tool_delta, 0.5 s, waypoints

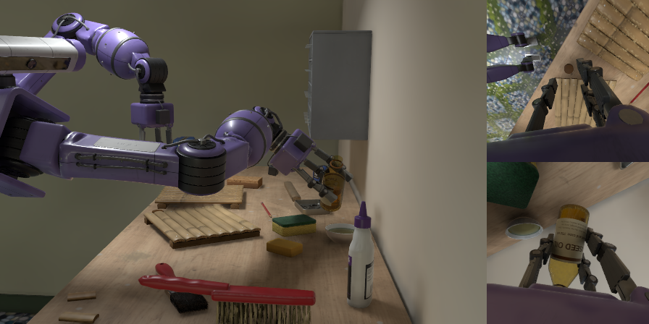R 226 305 1352, 77 63 -13, 49 -46 74, 52. L -241 268 1472, 0 100 0, 75 0 66, 46. Camera 413, 0 18 98, 100 0 0

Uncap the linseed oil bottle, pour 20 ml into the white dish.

R499492524491516536494 L500500500
